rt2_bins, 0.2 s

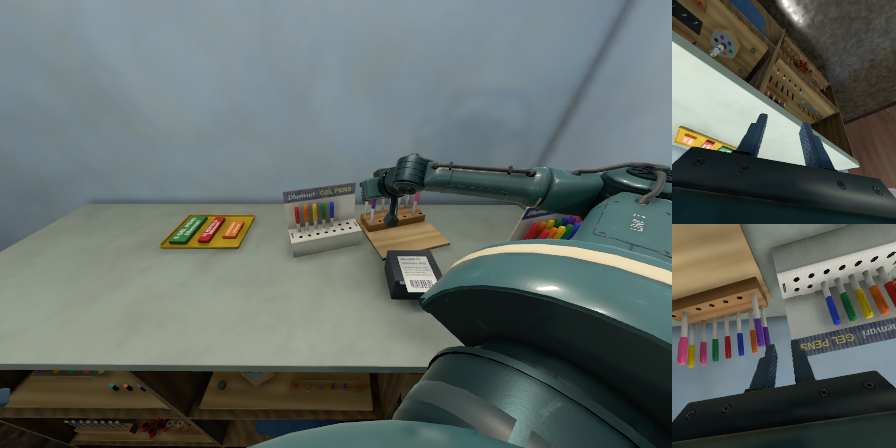R 470 -497 186, 72 -30 -62, 39 92 1, 21. L 467 244 139, 42 -7 -90, 17 99 0, 46. Base. Head -40 36. Camera 96 -57 494, 62 -52 -58, -64 -77 0

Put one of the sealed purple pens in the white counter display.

0 119 107 131 125 127 130 201 128 128 128 128 128 128 149 128 128 128 128 128
